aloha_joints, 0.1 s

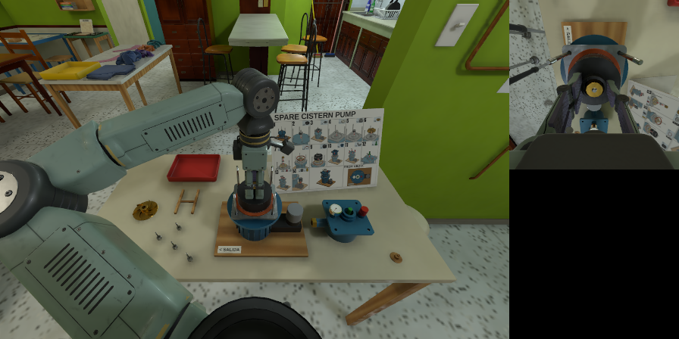R joints -65 105 68 123 65 99 28, 589 1 208, 0 0 -100, 100 0 0, 40. Torso joints 618. Base. Head 0 43. Camera 239 0 593, 73 0 -68, 0 -100 0
[-1.142, 1.833, 1.191, 2.153, 1.140, 1.730, 0.480, 0.33, 0.618, 0.000, 0.000, 0.000, 0.001, 0.751]

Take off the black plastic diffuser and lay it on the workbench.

[-1.141, 1.847, 1.169, 2.137, 1.119, 1.745, 0.483, 0.25, 0.618, 0.000, 0.000, 0.000, 0.001, 0.750]
